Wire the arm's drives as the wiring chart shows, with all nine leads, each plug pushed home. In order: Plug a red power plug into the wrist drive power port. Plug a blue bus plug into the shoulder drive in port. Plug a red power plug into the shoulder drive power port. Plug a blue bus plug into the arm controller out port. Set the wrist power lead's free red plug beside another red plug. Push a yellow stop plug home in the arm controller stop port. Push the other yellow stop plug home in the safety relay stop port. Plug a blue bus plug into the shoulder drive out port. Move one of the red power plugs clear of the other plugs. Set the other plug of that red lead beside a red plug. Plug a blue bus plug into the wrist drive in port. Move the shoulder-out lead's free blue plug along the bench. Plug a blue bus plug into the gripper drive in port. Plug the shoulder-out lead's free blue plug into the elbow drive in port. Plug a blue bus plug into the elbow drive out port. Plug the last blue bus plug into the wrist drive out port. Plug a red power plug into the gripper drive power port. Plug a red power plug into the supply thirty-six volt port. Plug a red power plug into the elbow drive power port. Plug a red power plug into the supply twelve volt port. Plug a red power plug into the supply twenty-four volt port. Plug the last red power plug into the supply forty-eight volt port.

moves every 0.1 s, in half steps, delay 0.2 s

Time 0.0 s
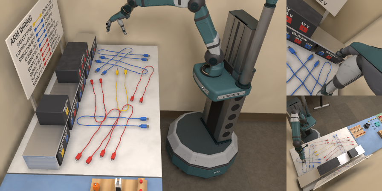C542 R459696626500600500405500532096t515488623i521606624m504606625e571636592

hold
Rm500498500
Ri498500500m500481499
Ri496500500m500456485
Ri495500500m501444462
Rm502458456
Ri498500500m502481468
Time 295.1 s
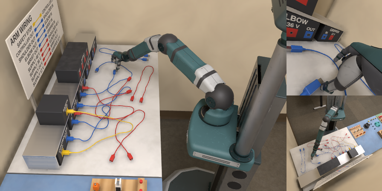C542 R454745604468593516459471587045t515505625i515588625m506543574e530654514

R444498479501492502500
R446500472501492502500
R451500468500492500500
R453500461500492500500
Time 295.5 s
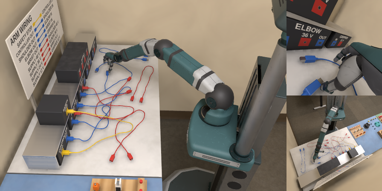C542 R442745600467593514455471584045t515505625i515588625m506543574e525660513

R460500457501492502500
R464500451500492500500
R472500448500492500500
R476498447500492500500
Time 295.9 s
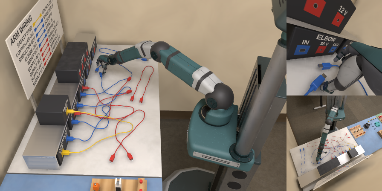C542 R433745591466593512450471581045t515505625i515588625m506543574e521661509

R484484459500494500500
R492474475
R498480488
R499492496
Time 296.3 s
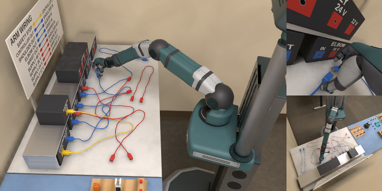C542 R428743582466593511446471579045t515506625i515588625m506543574e519656506

hold
hold
R525496492491512511500t501504500i500493500
R547490484481526525500t501511500i500487500
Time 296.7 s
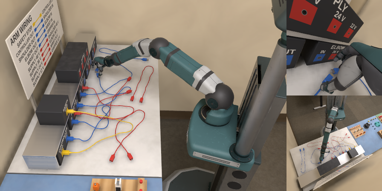C542 R428741581466593510446471579045t515506625i515588625m506543574e519653505

R559486480477532531500i500487500
R559488480475532532500t500510500i500488500
R561488479474532534500t500509500i500495500
R561488479474532534500t500508500i500495500
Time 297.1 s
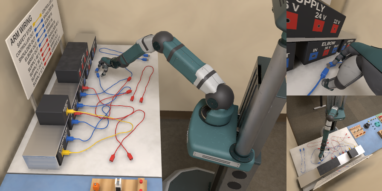C542 R437739578451587506465475590030t516515625i515576625m506543574e523645504

R560490478474530534500t500507498i501490498m500500499
R558490478475530534500t500503500i500498500m500501500
R554490480477526531500t500511498i501490498m500500499
R545492483479522526500t502522494i503480494m500500497
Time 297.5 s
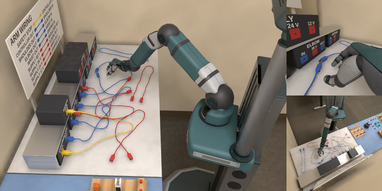C542 R450736573431573504493488599016t515524624i516566625m506543574e528636503

R526496489489514516500t500498501i500503501m500500501
Rt499491502
Rt499486503
Ri499506501
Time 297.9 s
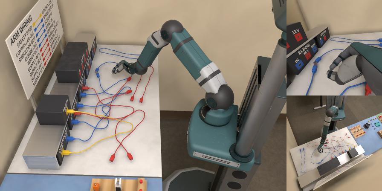C542 R457734570421561506507500600002t516534623i517559624m507543573e531631502

R500500500
R500494500e500494500
R500484500e500484500
R500472500e500470500
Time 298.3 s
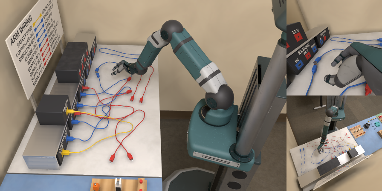C542 R457734570421561506507499600017t515524624i515569626m507544575e531631502

R500462500e500460500
R500452500e501452497
R500446500e503448497
R500448500e503450497
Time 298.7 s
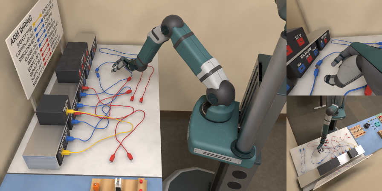C542 R457727570421561506507499600018t515524624i515569626m507544575e531625502

R500454500e501454497
R500458500e502456499
R500460500e500458500
R500458500e500458500
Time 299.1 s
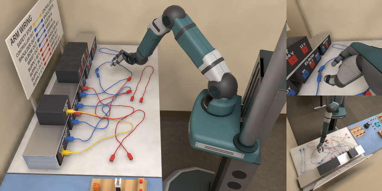C542 R457716570421561506507499600018t515524624i515569626m507544575e532615502

R500458500e500458500
R500458500e500458500
R500458500e500458500
R500460500e500458500
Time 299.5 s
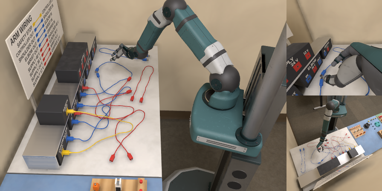C542 R457707570421561506507499600018t515524624i515569626m507544575e532606502

R500458500e500458500
R500458500e500458500
R500458500e500458500
R500458500e500458500
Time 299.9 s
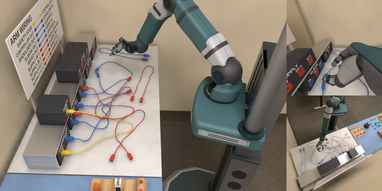C542 R457698571421561506507499600018t515524624i515569626m507544575e532597502

R500462500e498460501
R500472500e495468504
R500484500e497480503
hold
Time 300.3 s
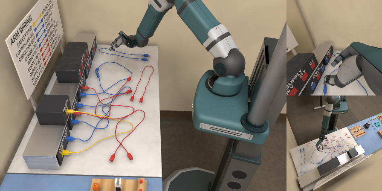C542 R457690570421561506507499600018t515524624i515569626m507544575e532588502

hold
hold
hold
hold
R502506470502492493500
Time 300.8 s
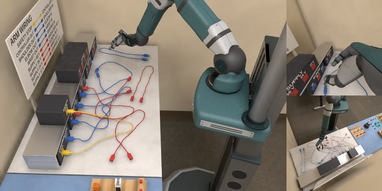C542 R457689570421561506507499600018t515524624i515569626m507544575e531586502

R507514439506486485500
R509516415508480480500
R510518404509476478500
R508522400511474477500
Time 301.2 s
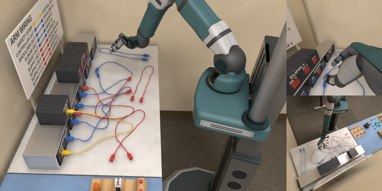C542 R459691562425567503500496600018t515524624i515569626m507544575e531584501

R508524398511472477500
R507522396512470479500
R508522394512470479500
R506522394512468479500
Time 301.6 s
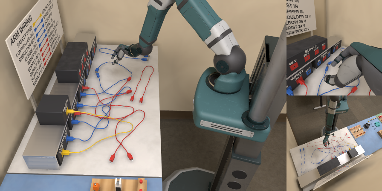C542 R462696541438578495479489597018t515524624i515569626m507544575e530580494

R507522396512468479500
R508522394512466479500
R506522394513464481500
R506522392513462481500
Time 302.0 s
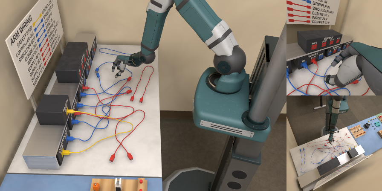C542 R465701519452587490456485588018t515524624i515569626m507544575e527577487

R508524392513462481500
R508524394513460483500
R508524394514458485500
R508524392514458485500
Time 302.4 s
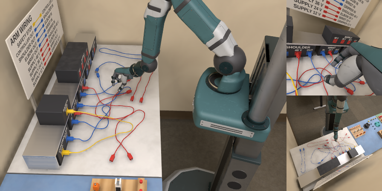C542 R469706497467594489431484571018t515524624i515569626m507544575e523576479

R508524392514456485500
R510524391516454486500
R510524391516452486500
R509524389516452486500
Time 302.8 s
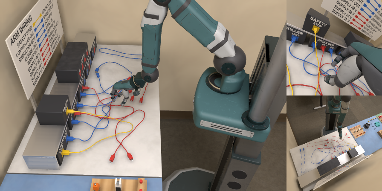C542 R472712476481598493411486544018t515524624i515569626m507544575e518577469

R511524389515452489500
R511524389516450490500
R511524389516448490500
R512524392516450492500
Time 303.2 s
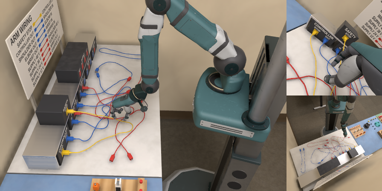C542 R475717454491600501401491508018t515524624i515569626m507544575e513579456

R513522401515454493500
R510518416511462496500
R507514434509470497500
R506508460506482498500
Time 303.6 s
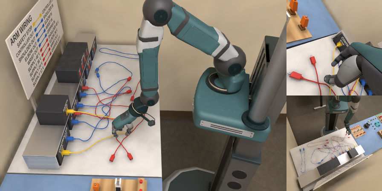C542 R478722434495599511404498473018t515524624i515569626m507544575e511581442

hold
hold
hold
hold
